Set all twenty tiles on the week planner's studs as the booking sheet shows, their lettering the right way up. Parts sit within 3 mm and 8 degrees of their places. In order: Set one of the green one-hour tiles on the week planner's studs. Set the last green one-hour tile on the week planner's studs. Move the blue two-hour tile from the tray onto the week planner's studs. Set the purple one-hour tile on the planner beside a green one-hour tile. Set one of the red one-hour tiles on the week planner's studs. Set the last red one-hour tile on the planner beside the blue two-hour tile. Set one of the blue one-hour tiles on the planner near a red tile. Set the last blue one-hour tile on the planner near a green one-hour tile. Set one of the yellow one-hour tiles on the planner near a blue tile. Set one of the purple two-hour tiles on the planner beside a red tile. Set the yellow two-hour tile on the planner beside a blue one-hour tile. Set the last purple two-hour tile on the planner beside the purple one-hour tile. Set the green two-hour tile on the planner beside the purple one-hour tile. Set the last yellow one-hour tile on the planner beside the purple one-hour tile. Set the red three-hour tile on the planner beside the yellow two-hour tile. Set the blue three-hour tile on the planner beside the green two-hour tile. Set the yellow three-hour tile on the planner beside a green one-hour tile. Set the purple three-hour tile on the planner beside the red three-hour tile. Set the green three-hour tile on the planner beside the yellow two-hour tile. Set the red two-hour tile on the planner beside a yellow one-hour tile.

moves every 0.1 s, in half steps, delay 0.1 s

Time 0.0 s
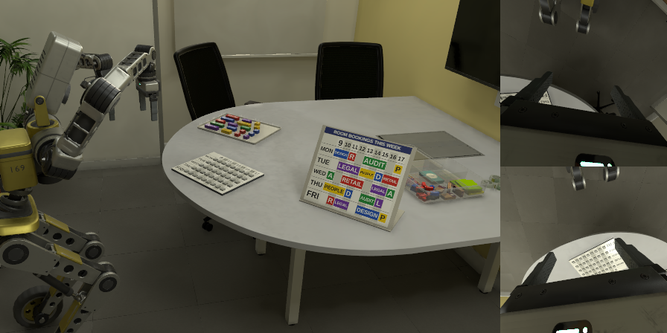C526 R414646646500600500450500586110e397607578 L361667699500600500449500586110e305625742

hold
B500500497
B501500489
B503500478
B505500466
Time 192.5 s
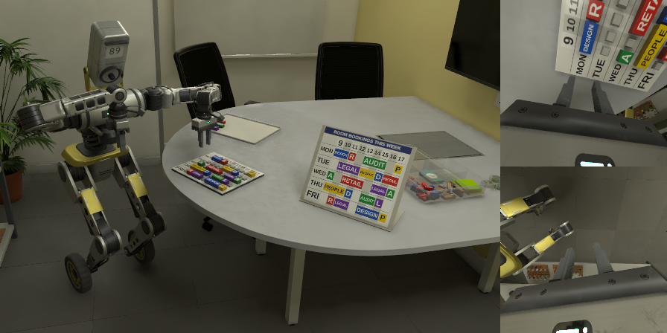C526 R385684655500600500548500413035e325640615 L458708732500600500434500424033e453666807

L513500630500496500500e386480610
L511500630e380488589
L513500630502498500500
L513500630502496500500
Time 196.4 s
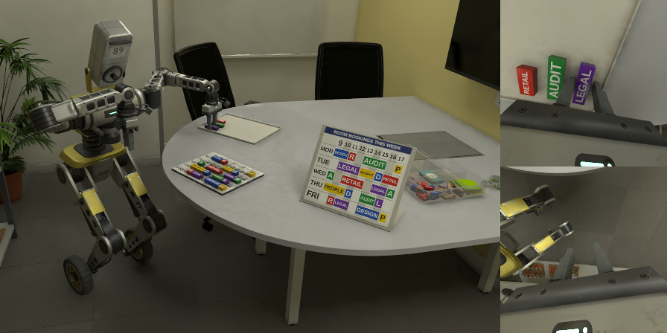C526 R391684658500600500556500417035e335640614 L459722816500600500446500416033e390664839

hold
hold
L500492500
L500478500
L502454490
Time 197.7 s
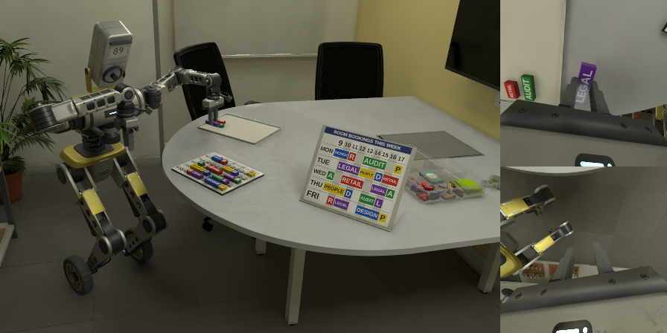C526 R391684658500600500556500417035e335640614 L463705782500600500441500419023e415661835

L517500362498504500500
L517500362498506500500
L517500362500506498500
L517500362500506498500
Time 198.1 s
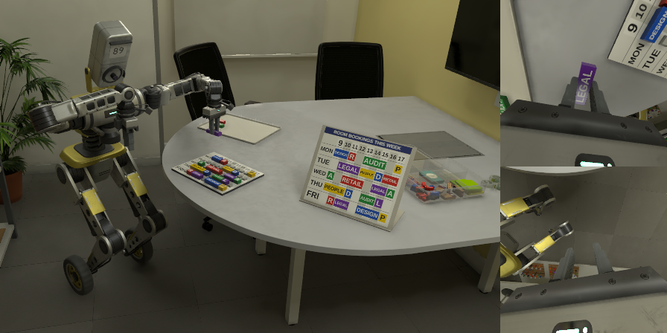C526 R391684658500600500556500417035e335640614 L466705752499600500438500421023e443666819

L517500362500506500500e583522374
L517500364498506500500e565512370
L517500364e549508368
L515508378498504498500e533504380
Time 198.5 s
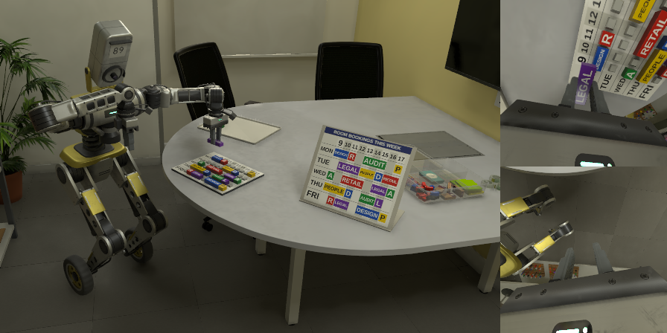C526 R391685658500600500556500417035e335640614 L470705719500600500435500424023e464671784

L512518402500506500500e516508410
L508528436e506512446
L504538470
L502536494
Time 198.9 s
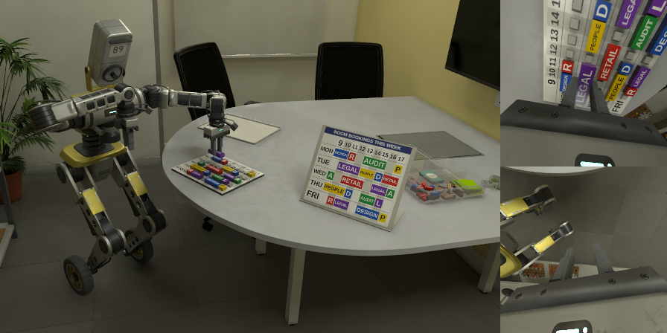C526 R391684658500600500556500417035e335639614 L472709701499600501433500426023e466672771

L502522500
hold
L500504502
hold
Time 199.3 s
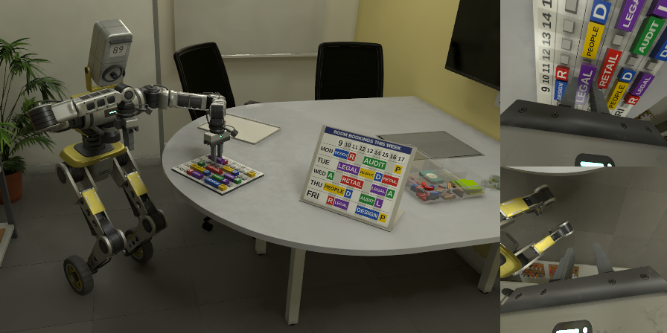C526 R391684658500600500556500417035e335640614 L473714700500600500433500426023e466674771

hold
hold
L502512500
L504522500500500498500
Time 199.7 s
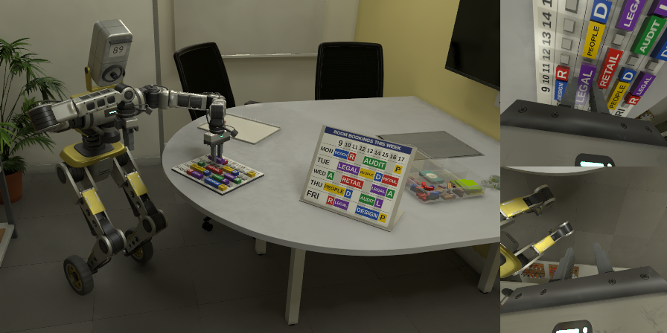C526 R391684658500600500556500417035e335640614 L472714701500600500433500426023e466674771

L502528500
L500524500
L500520500
L500514500
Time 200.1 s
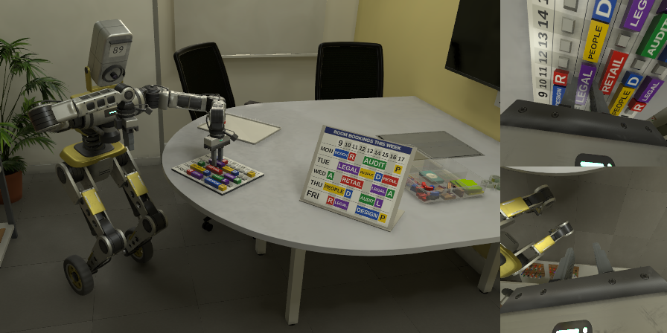C526 R391684658500600500556500417035e335640614 L473719701500600500433501426023e466676771

L500510500500500502500
hold
hold
L498502500500500500510
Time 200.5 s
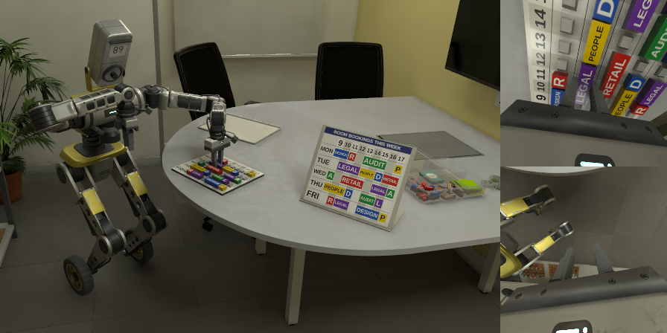C526 R391684658500600500556500417035e335640614 L473721700500600500433500426023e466677771

hold
hold
hold
L502498500
L500486500
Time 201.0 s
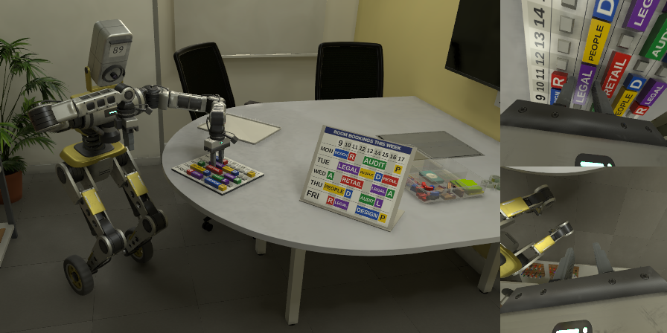C526 R391684658500600500556500417035e335640614 L473721700500600500433500426033e466677772

L500468504
L498442518
L498428540
L496446572500498500500
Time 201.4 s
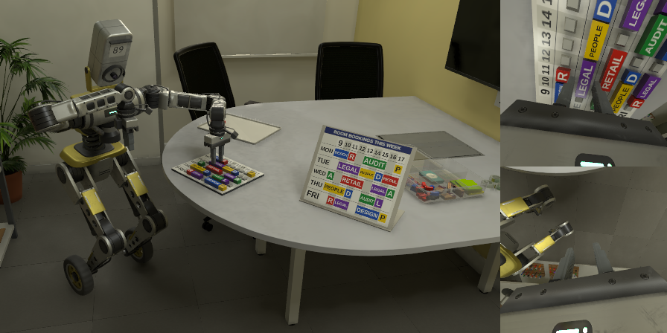C526 R391684658500600500556500417035e335640614 L473712703500600500433500426033e466673775

L494474602500496500500
L493494618500494500500
L491500622
L491500624502496500500
